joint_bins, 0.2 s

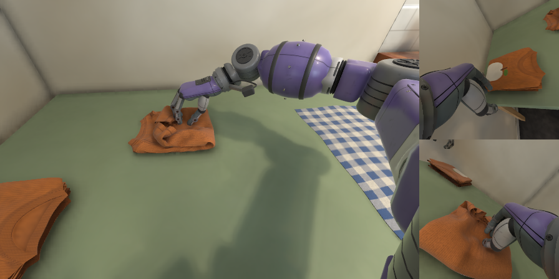R joints 112 77 -78 91 133 -48 -59, 569 -309 828, 21 28 -94, 57 75 35, 13, tips 15 33 124, 21 60 126, 4 60 126, -12 61 121. L joints 122 73 -58 139 78 -88 56, 441 215 918, 0 0 -100, -99 13 0, 35, tips 15 -22 124, 21 -72 125, 4 -72 125, -12 -73 121. Torso joints 240. Base. Head -43 40. Camera 196 -58 1130, 56 -52 -64, -68 -73 0

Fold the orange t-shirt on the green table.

128 128 128 128 129 129 127 56 128 125 128 128 129 128 128 130 128 128 130 128 128 128 128 128 128 128 128 93 128 128 128 128 128 128 128 128 128 128 128 128 128 128 128 128 128 128
